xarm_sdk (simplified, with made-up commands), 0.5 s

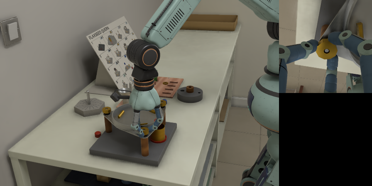R 396 424 117, 2 0 -100, -29 -96 0, 25, tips 0 -20 146, 25 -1 145, -5 16 143. Base. Camera 87 1248 647, 33 -85 -41, -94 -34 -5
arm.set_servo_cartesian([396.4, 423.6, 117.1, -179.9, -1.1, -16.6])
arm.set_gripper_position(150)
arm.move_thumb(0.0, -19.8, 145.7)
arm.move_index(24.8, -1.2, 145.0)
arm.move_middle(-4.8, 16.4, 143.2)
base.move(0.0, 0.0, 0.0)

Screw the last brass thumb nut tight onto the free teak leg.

arm.set_servo_cartesian([395.4, 422.8, 114.1, -180.0, -0.1, -18.2])
arm.set_gripper_position(171)
arm.move_thumb(0.0, -22.7, 145.9)
arm.move_index(27.3, 0.2, 145.2)
arm.move_middle(-7.5, 17.7, 143.3)
base.move(-0.1, -0.1, 0.0)
